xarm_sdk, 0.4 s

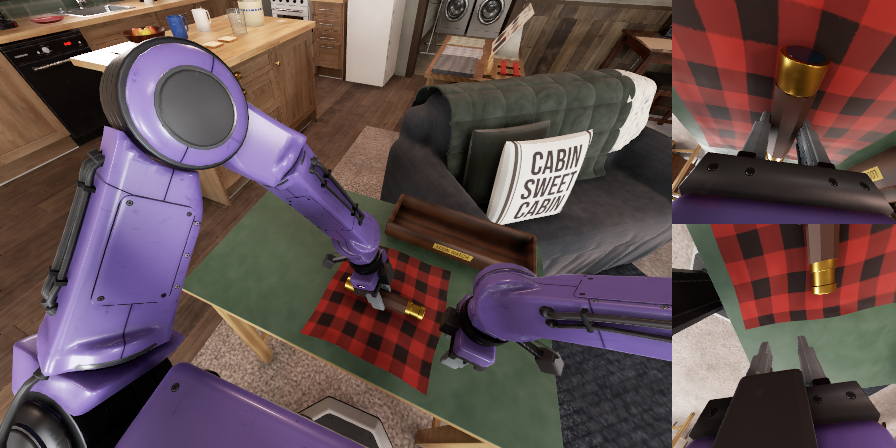R 326 -130 83, 0 0 -100, 100 -9 0, 38. L 412 19 24, -3 -37 -93, 100 -9 0, 37. Base. Camera 124 27 591, 62 23 -75, 35 -94 0
right.set_servo_cartesian([326.2, -129.9, 83.2, -179.9, 0.1, 84.7])
right.set_gripper_position(345)
left.set_servo_cartesian([411.8, 18.6, 24.2, -180.0, 22.0, 84.9])
left.set_gripper_position(334)
base.move(0.0, 0.0, 0.0)

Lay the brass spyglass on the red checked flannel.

right.set_servo_cartesian([325.9, -129.9, 83.2, -179.9, 0.1, 84.7])
left.set_servo_cartesian([411.6, 18.3, 23.4, -180.0, 22.0, 84.6])
left.set_gripper_position(524)
